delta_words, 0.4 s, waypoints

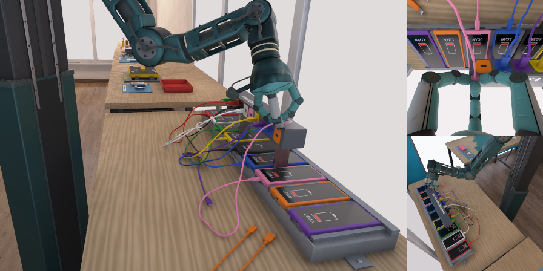R 195 227 681, 39 92 9, 25 -20 95, 6, tips 0 -16 136, 15 9 136, 1 0 129. Base. Camera 412, 2 36 93, 100 -4 0

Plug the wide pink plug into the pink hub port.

R left 8 down 2 near 2 tipright 2 close 6t500508493i489495491m496502507 B500500500
